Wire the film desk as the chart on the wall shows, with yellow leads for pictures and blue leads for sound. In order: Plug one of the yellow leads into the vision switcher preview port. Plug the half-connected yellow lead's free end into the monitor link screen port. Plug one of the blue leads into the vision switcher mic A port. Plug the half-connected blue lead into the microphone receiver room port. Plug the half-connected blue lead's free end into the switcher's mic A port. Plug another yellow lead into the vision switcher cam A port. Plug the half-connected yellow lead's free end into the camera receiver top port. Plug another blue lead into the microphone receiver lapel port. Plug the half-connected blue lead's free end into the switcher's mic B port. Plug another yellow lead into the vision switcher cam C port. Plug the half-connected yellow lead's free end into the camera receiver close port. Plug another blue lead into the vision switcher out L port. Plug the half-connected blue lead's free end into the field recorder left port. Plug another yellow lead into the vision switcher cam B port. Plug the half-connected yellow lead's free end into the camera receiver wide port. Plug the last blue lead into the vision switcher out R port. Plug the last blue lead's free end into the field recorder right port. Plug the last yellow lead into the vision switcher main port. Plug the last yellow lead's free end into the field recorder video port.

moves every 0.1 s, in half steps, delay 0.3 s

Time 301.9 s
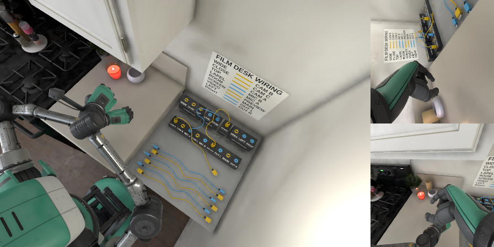C568 R428652336445575537555500584016t515525624i515569625m506543574r490540566l478539559e481663237 L442721351508566574401500510010t515471624i515436625m507456574r490460566l479461560e331679329

hold
B501496498
B503485491
B506470483
R513500491502500502500 B509456475
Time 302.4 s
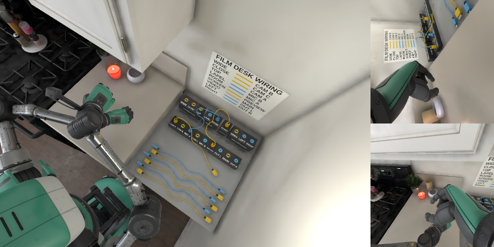C568 R428651336445575536555500584016t515525624i515569625m506543574r490540566l478539559e481663238 L442721351508566574401500510010t515471624i515436625m507456574r490460566l479461560e330679329

R517498489 B511446470
R513498493 B511443468
B511447470
B509456474
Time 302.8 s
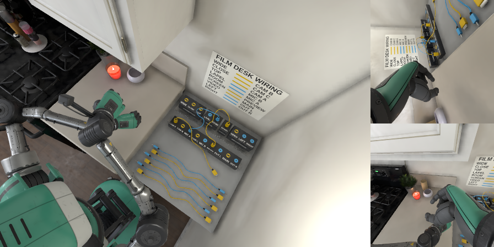C568 R441651329447575539558500581016t515525624i515569625m506543574r490540566l478539559e491663228 L456721343512566574401501515010t515471624i515436625m507456574r490460566l479461560e345679326

B506468481
B503484490
hold
hold
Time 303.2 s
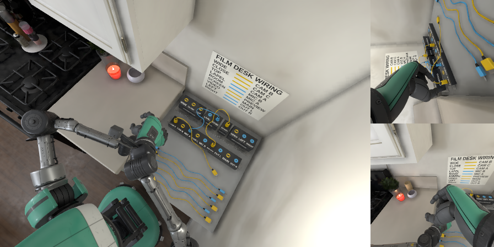C568 R473651310449574544565500576016t515525624i515569625m506543574r490540566l478539559e512663206 L489721323517566573403500523010t515471624i515436625m507456574r490460566l479461560e375679317

hold
hold
hold
hold
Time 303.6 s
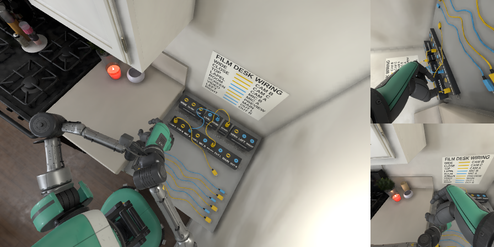C568 R477651308450574545566500575016t515525624i515569625m506543574r490540566l478539559e515663202 L493721320519566573403500525010t515471624i515436625m507456574r490460566l479461560e380679315

hold
hold
hold
hold
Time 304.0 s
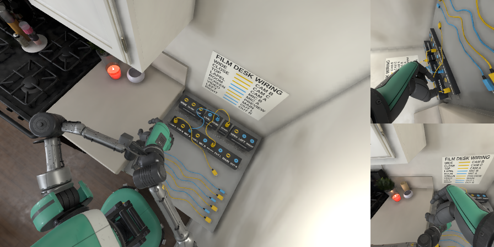C568 R478651307450574545567500575016t515525624i515569625m506543574r490540566l478539559e515663202 L494721320519566573403500525010t515471624i515436625m507456574r490460566l479461560e380679315

R511480485500496500500 L508494495492496499500
R522460472500492500500 L517488491484494497500t500501500i500499500
R533444461500490500500 L527484486474490496500
R538438457500488500500 L538482483468486495500
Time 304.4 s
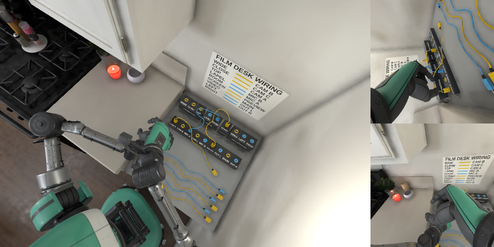C568 R477651308450574545567500575016t515525624i515569625m506543574r490540566l478539559e515663202 L493721320519566572403500525010t515471624i515436625m507456574r490460566l479461560e380679316

R538432455500488500500 L550482478466484495500
R536434457500488500500 L556484473464486495500t500501500
R531446464500490500500 L559488471464486493500e557482495
R522460474500492500500 L561492471464486493500i500499500e557484493
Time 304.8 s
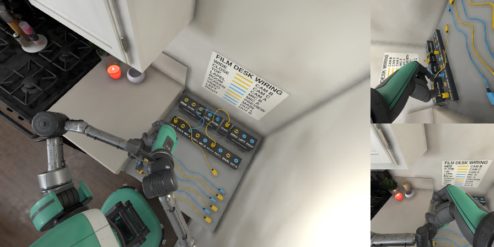C568 R483641300447575541561500579016t515525624i515569625m506543574r490540566l478539559e516661199 L499719317516577561402507518011t515471624i515435625m507456574r490460566l479461560e386675315

R511478485 L561498471464484493500e557490493
L561502471464484493500
L560506473466486493500
L560508473466486493500t500501500i499499500
